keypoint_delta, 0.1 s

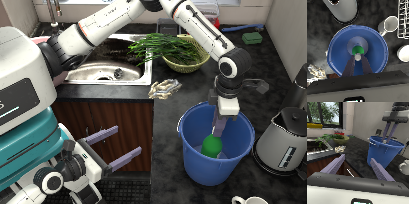R -91 713 500, 70 26 67, 69 0 -72, 104. L 196 672 515, 0 100 0, -4 0 -100, 25. Camera 889, 0 73 68, 100 0 0

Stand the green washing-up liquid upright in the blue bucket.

L500502500499500467502500533
